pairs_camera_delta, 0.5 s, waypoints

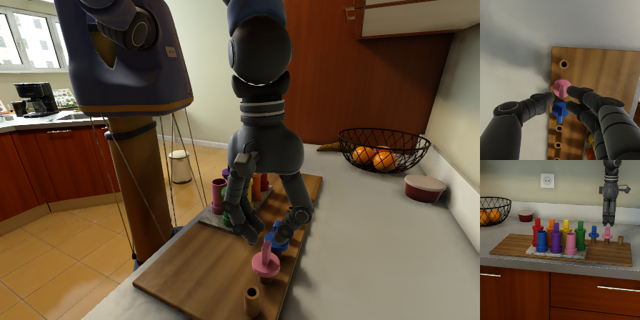R 45 114 362, 8 94 33, -89 -8 44, 21, tips 0 -22 176, 15 21 178, -15 21 178. Base. Camera 365, -2 -93 -37

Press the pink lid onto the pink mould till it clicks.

position x=+0 y=+8 z=+5 rotation rx=+1.0 ry=-0.3 rz=+1.9 thumb thumb_x=+0 thumb_y=+0 thumb_z=+0 index index_x=+0 index_y=+0 index_z=+0 middle middle_x=+0 middle_y=+0 middle_z=+0 | base forward=+0 left=+0 turn_left=+0.0
